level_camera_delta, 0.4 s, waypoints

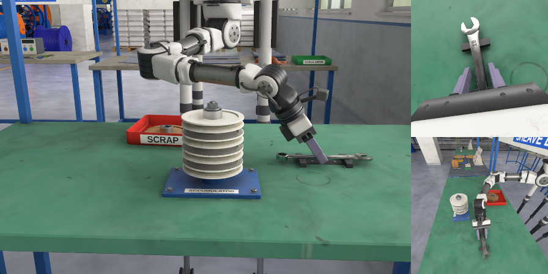R 280 337 915, 58 82 -2, -4 0 -100, 40. Base. Camera 358, 0 30 95, 100 1 0

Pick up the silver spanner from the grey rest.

R500500500500499500460 B500500500
